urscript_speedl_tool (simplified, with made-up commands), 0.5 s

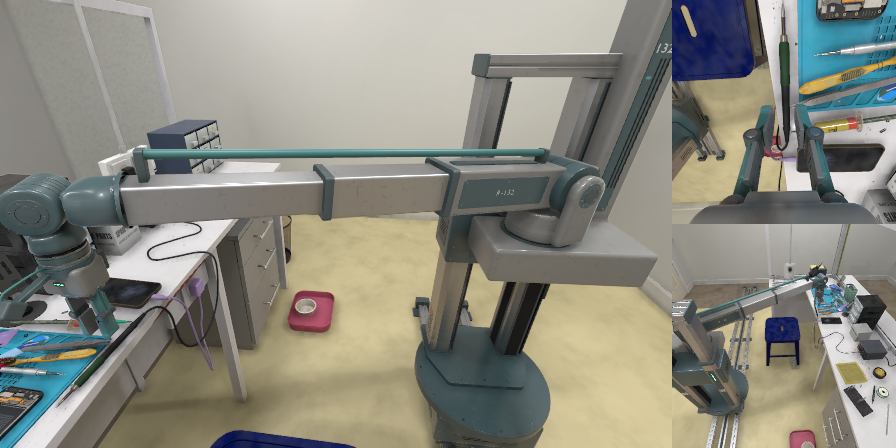R -403 410 398, 0 100 0, -99 0 15, 24. Base. Camera 476, 0 47 88, 100 0 0

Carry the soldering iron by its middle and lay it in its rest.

speedl(in_tool([0.002, -0.002, 0.016, 0.00, 0.00, 0.00]), a=5)
rq_move(202)
set_base([0.000, 0.000, 0.000])
